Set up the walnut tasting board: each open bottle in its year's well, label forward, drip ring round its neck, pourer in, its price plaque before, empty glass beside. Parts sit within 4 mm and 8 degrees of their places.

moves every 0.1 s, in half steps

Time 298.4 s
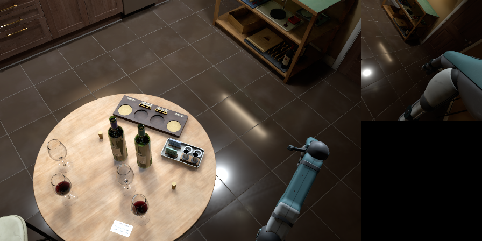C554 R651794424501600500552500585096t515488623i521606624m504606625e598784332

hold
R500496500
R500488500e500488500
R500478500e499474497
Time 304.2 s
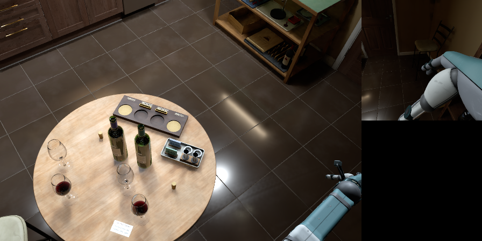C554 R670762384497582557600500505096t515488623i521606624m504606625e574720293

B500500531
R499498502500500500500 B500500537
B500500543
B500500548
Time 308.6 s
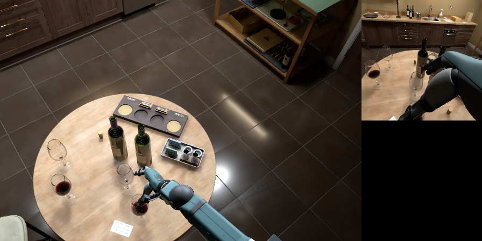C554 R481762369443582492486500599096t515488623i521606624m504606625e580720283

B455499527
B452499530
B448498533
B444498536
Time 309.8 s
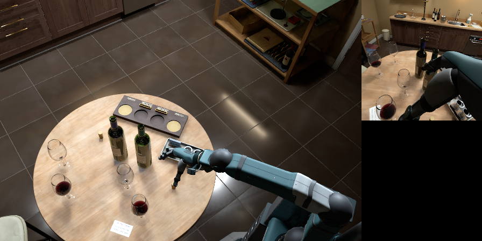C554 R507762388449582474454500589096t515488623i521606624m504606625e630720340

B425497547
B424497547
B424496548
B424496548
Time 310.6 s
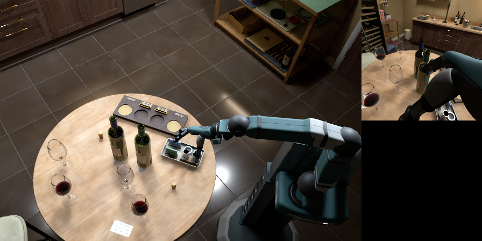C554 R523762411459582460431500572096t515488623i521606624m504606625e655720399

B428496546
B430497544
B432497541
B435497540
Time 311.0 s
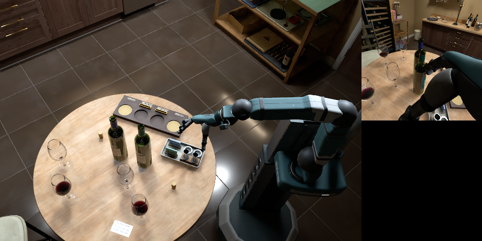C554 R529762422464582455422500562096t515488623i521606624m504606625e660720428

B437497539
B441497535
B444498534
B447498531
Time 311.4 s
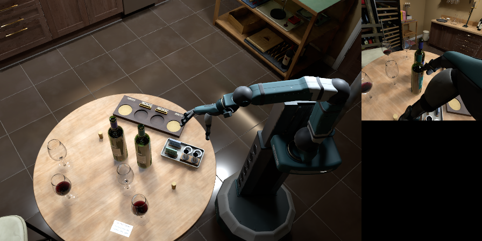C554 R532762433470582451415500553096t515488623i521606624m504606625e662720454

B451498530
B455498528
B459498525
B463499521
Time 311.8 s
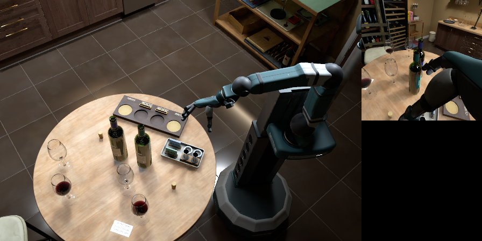C554 R533762440474582449411500545096t515488623i521606624m504606625e661720473

R500500500 B467499518
R500500500 B472499516
B477499513
B481499509
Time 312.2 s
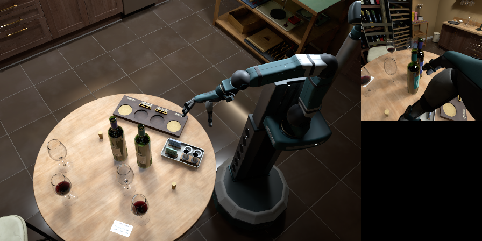C554 R534762446477582447408500540096t515488623i521606624m504606625e660720485

B486499506
B491499504
hold
hold
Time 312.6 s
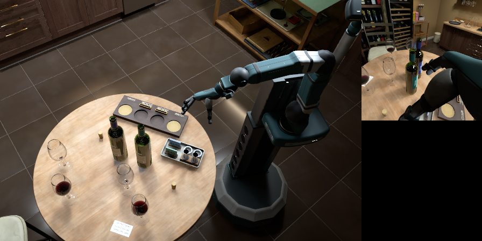C554 R534762449478582447408500539096t515488623i521606624m504606625e659720490

hold
hold
R499500502
hold
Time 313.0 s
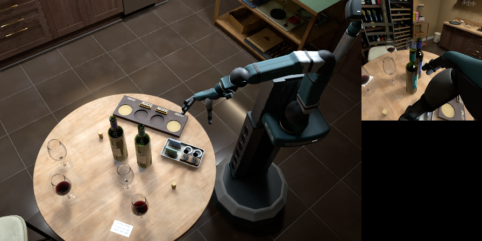C554 R534762449478582447408500539096t515488623i521606624m504606625e659720490

hold
hold
hold
B499500500
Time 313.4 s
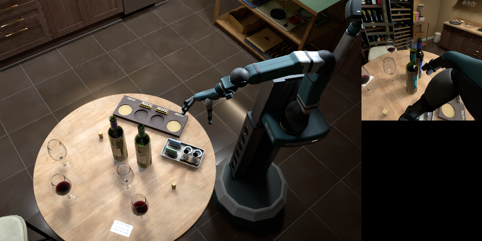C554 R534762448478582447408500539096t515488623i521606624m504606625e659720490

B496500502
B492500506
B486500509
B481500511
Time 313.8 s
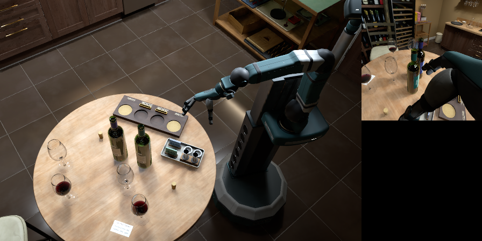C554 R535762448479582447407500536096t515488623i521606624m504606625e659720493

B476500513
B471500517
B466500520
B461500523
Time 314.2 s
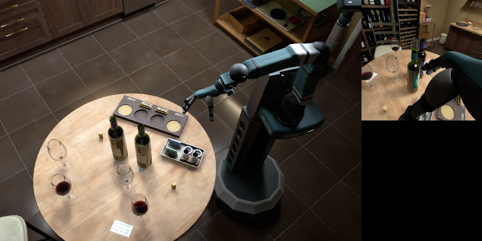C554 R535762452482582446405500531096t515488623i521606624m504606625e656720504

R500500500 B457500528
B453499532
B449499537
B445499539
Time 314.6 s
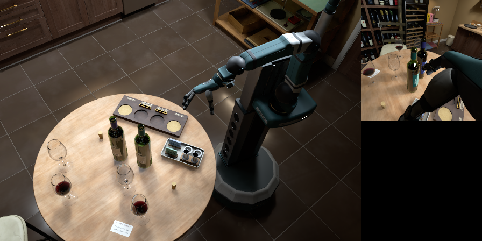C554 R536762458487582444402500522096t515488623i521606624m504606625e651720523

B442499542
R500500500 B439498546
B436498549
B433497550
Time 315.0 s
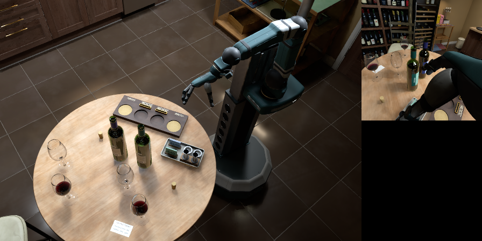C554 R536762468496582443400500508096t515488623i521606624m504606625e641720547

B431497552
B429497554
B427497554
B425496556
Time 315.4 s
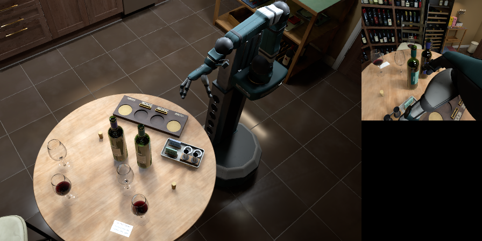C554 R534762478505582443400500492096t515488623i521606624m504606625e626720573

B425496557
B425496556
B424496556
B424496557
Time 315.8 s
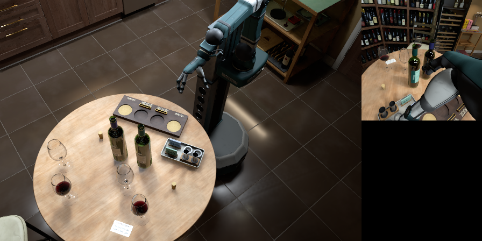C554 R531762488514582445403500475096t515488623i521606624m504606625e605720597

B425496556
B426496555
B428496554
R501500498 B429496552
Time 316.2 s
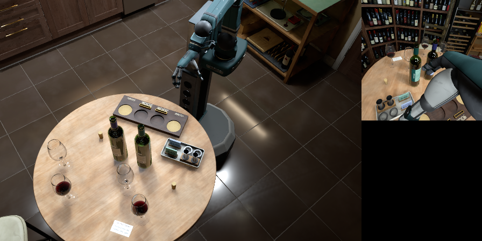C554 R526762497524582448409500459096t515488623i521606624m504606625e581720617

B431496550
B433497548
B436497547
B439497546
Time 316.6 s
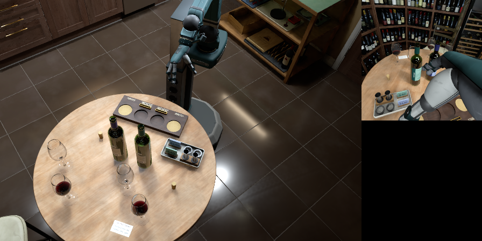C554 R520762505531582452416500446096t515488623i521606624m504606625e556720632

B443497543
B446497539
R501500498 B449498536
B454498532
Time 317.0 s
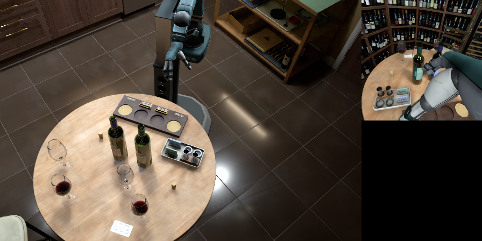C554 R515762510537582456424500436096t515488623i521606624m504606625e535720641

B458498529
B462499526
B467499521
B472499519
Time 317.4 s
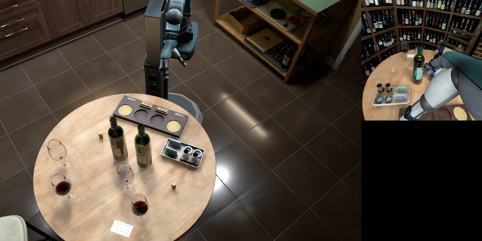C554 R510762514541582459430500429096t515488623i521606624m504606625e519720645

R500500500 B477499515
B482499510
B487499507
R503500499 B492500505
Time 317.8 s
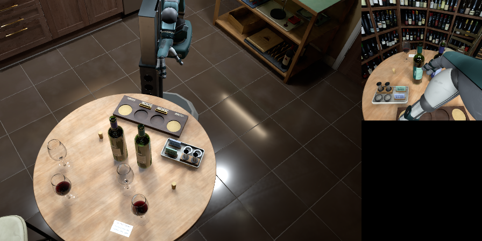C554 R507762515542582461432500427096t515488623i521606624m504606625e511720647

hold
hold
hold
hold
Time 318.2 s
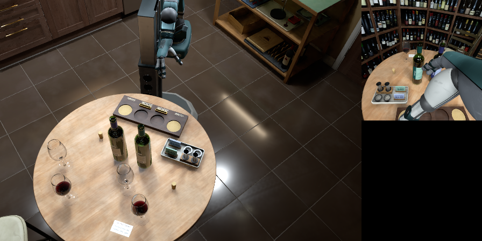C554 R507762515542582461432500426096t515488623i521606624m504606625e510720647

hold
hold
hold
hold
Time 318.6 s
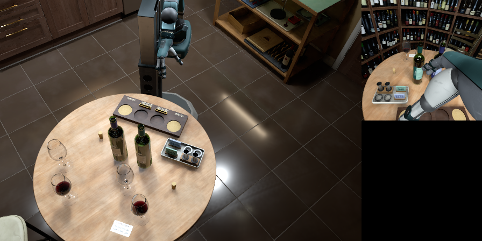C554 R507762515542582461433500426096t515488623i521606624m504606625e511720647

R498502499t500501500i500499500m500499500
R489510490496504498500t500503501i500498501
R480522477495508496500t500512503i500492502m500495500
R465540462493514492500t500502501i500498501m500497500
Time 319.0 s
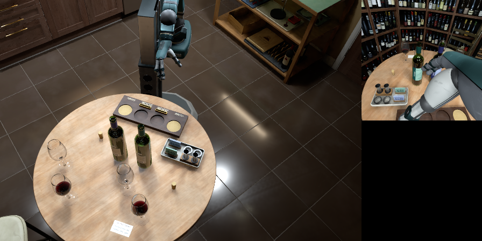C554 R505764513542581459431500428096t515491624i521603625m504605625e510720645

R450552450489518490500
R442560444485520491500
R439562441483520490500
R438564440484520488500
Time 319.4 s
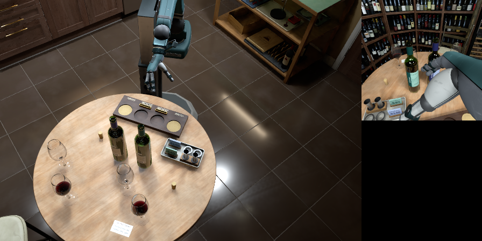C554 R495776501542573446422499438096t515492624i521602625m504603625e508722634

R438564440484518488500
R438564440483518490500
R437564442483518490500
R439562443483516490500
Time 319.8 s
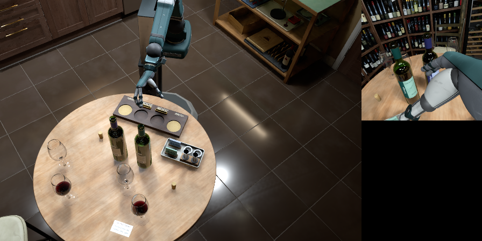C554 R482790487540562433414499449096t515491624i521602625m504603625e503727619

R443556447485514491500
R455544459488510492500
R469528472489508495500
R482512487
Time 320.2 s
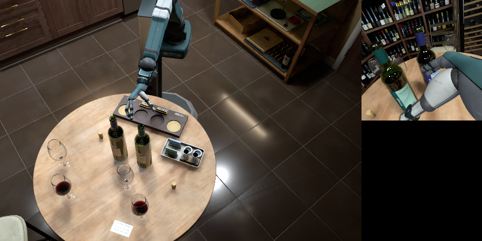C554 R474798478538555425411500455096t515491624i521602625m504603625e499733608

R492504498
hold
hold
R510504487500498500500
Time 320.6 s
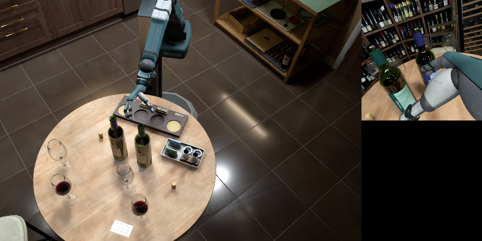C554 R472799478537553424410500456096t515491624i521602625m504603625e499733607

R521508470501496498500
R521514446501496498500
R512516426500496500500
R497518412
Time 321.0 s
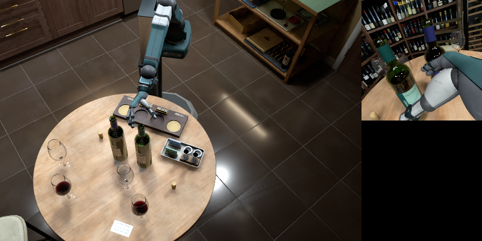C554 R476802467540553425412501453096t515491624i521602625m504603625e498739599

R486520407
R488524417499498502500
R498524433
R507520452497498501500
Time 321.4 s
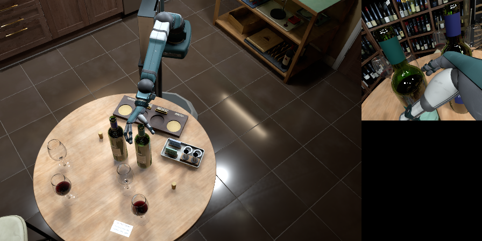C554 R474806451541554426412500452096t515491624i521602625m504603625e496753585

R510516469498498499500
R505510485
hold
hold
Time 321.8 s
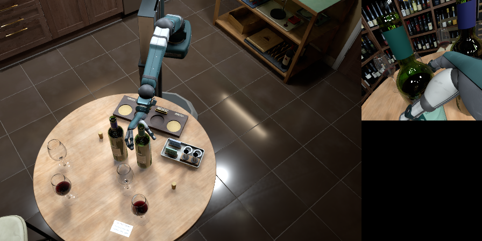C554 R476809445542553426413500451096t515491624i521602625m504603625e496758582

hold
R500500500
hold
Rt500506500i500497500m500495500
hold
Ri500496500m500495500
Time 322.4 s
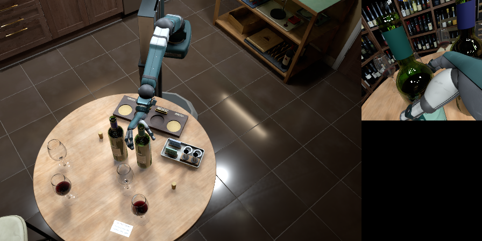C554 R476809445542553426413500451088t515496625i521599626m504599625e496758582

Rt500504500i500496500m500495500
Rt500505500i500496500m500495500
Rt500506500i500496500m500495500
Rt500505500i500496500m500495500
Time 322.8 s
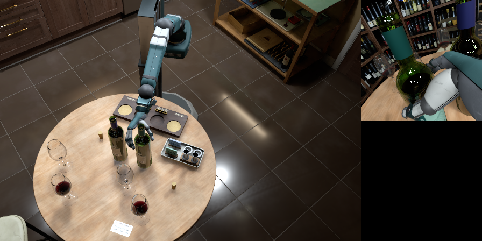C554 R476809445542553426413500451078t515501624i521595626m504594625e496758582

Rt500505500i500496500m500495500
Rt500505500i500496500m500495500
Rt500505500i500496500m500495500
Rt500505500i500496500m500499500
